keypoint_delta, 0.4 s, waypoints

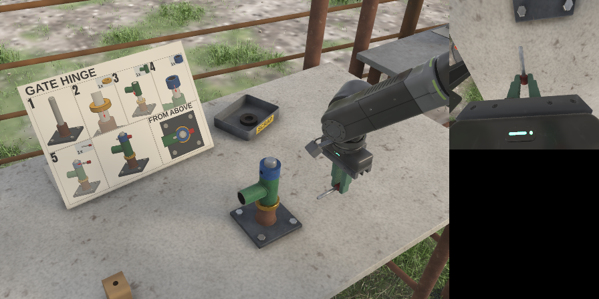R 262 667 708, 6 100 4, -51 0 86, 15. Camera 742, 0 62 78, 100 0 0

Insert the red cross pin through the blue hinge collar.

R452422520484501506499502481
